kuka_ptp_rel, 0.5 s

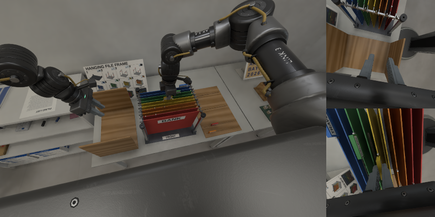R joints 93 15 -114 95 -67 1 80, 515 -128 298, 0 0 -100, -100 2 0, 8. L joints 109 41 -126 122 -44 6 -103, 448 198 375, -1 -34 -94, -100 2 0, 31. Torso joints 939. Base. Head -12 59. Camera 116 -14 861, 50 -11 -86, -21 -98 0

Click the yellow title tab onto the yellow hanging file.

R: PTP_REL {A1 0.54, A2 0.16, A3 0.32, A4 0.62, A5 -0.41, A6 0.29, A7 0.42}
R: GRIP(0.0)
L: PTP_REL {A1 0.02, A2 0.03, A3 0.00, A4 0.09, A5 0.00, A6 -0.06, A7 0.03}
